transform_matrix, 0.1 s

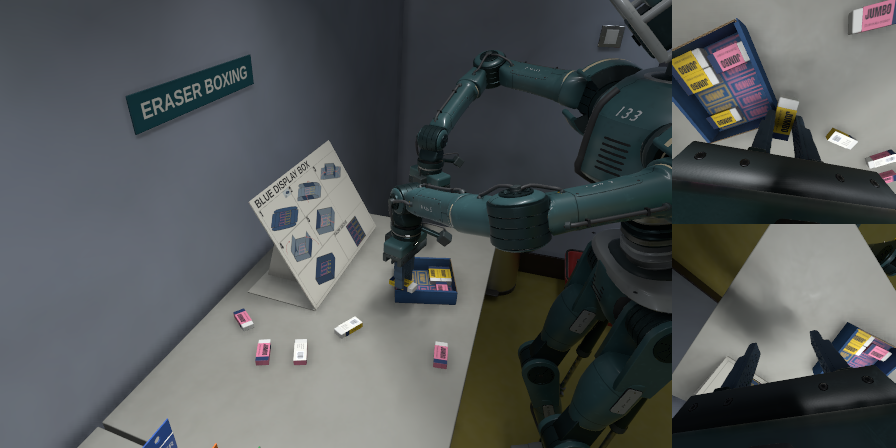R 440 -217 111, 0 0 -100, -64 77 0, 71. L 505 63 79, 0 0 -100, 53 85 1, 25. Base. Camera 539 937 728, 12 -86 -50, -99 -12 -3
right matrix: -0.769 -0.639 0.001 0.440 -0.639 0.769 0.002 -0.217 -0.002 0.001 -1.000 0.111; gripper: 0.071
left matrix: -0.848 0.530 0.004 0.505 0.530 0.848 0.004 0.063 -0.002 0.006 -1.000 0.079; gripper: 0.025
base: 0.000 0.000 0.000

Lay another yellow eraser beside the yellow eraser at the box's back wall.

left matrix: -0.574 0.819 -0.001 0.488 0.819 0.574 0.007 0.017 0.007 0.003 -1.000 0.080; gripper: 0.021
